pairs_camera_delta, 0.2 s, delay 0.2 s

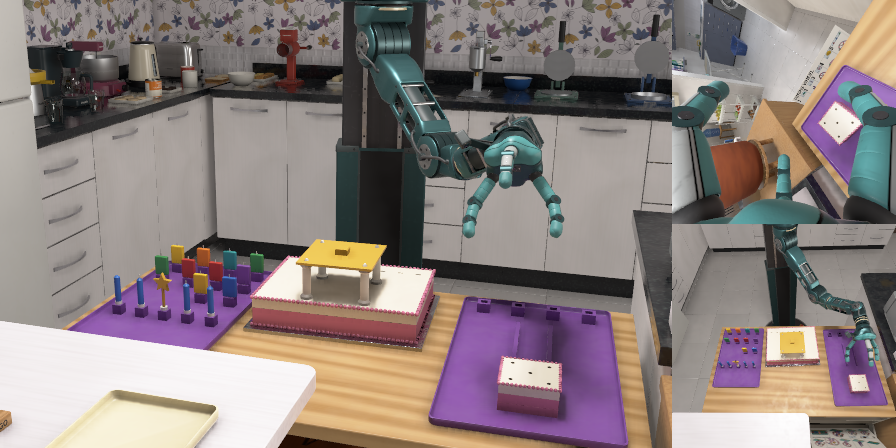R 267 -16 1254, -18 78 -60, 24 63 74, 136, tips 0 -77 153, 66 38 153, -66 38 152. Base. Camera 653, 1 -96 -29

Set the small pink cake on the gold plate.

position x=+37 y=-2 z=-44 rotation rx=-4.4 ry=-2.0 rz=+1.9 grip=+1 thumb thumb_x=+0 thumb_y=+0 thumb_z=+0 index index_x=+0 index_y=+0 index_z=+0 middle middle_x=-1 middle_y=+1 middle_z=+0 | base forward=+0 left=+0 turn_left=+0.0
